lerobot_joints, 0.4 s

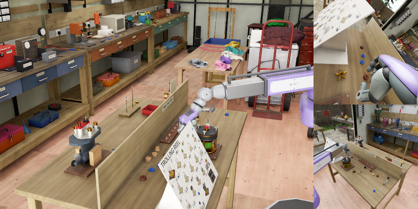R joints -28 84 178 16 -50 -28, 688 406 132, 0 -1 -100, 65 76 -1, 17, tips 17 23 104, 17 73 105, 6 36 86, -8 31 78, -18 32 70. Torso joints 701. Base. Camera 296 1930 907, 32 -88 -36, -94 -34 0
{"j1.pos": -28.4, "j2.pos": 84.2, "j3.pos": 178.5, "j4.pos": 16.0, "j5.pos": -50.5, "j6.pos": -27.5, "grip.pos": 18, "thumb_x.pos": 16.8, "thumb_y.pos": 22.6, "thumb_z.pos": 104.2, "index_x.pos": 16.9, "index_y.pos": 73.1, "index_z.pos": 105.4, "middle_x.pos": 6.1, "middle_y.pos": 36.2, "middle_z.pos": 86.2, "ring_x.pos": -8.4, "ring_y.pos": 31.0, "ring_z.pos": 77.9, "little_x.pos": -18.2, "little_y.pos": 32.3, "little_z.pos": 70.2, "t1.pos": 701.4, "forward.pos": 0.0, "left.pos": 0.0, "turn_left.pos": 0.0}

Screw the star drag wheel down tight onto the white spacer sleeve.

{"j1.pos": -28.7, "j2.pos": 79.8, "j3.pos": 213.8, "j4.pos": 27.8, "j5.pos": -52.7, "j6.pos": -50.1, "grip.pos": 18, "thumb_x.pos": 16.9, "thumb_y.pos": 22.7, "thumb_z.pos": 104.0, "index_x.pos": 16.9, "index_y.pos": 73.7, "index_z.pos": 104.8, "middle_x.pos": 6.1, "middle_y.pos": 36.2, "middle_z.pos": 87.3, "ring_x.pos": -8.4, "ring_y.pos": 30.7, "ring_z.pos": 77.3, "little_x.pos": -17.4, "little_y.pos": 32.7, "little_z.pos": 71.0, "t1.pos": 701.4, "forward.pos": 0.0, "left.pos": -0.1, "turn_left.pos": 0.0}
